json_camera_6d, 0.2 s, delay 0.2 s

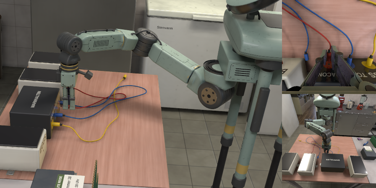R -273 37 1603, -8 88 47, 2 47 -88, 12. Base. Camera 857, 8 -88 -47
{"arm": {"position": [-0.273, 0.037, 1.603], "rotation": [0.996, 0.064, 0.055, 0.019, 0.468, -0.883], "gripper": 0.012}, "base": [0.000, 0.000, 0.000]}

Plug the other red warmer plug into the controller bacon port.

{"arm": {"position": [-0.282, 0.037, 1.603], "rotation": [0.996, 0.067, 0.058, 0.020, 0.469, -0.883], "gripper": 0.000}, "base": [0.000, 0.000, 0.000]}
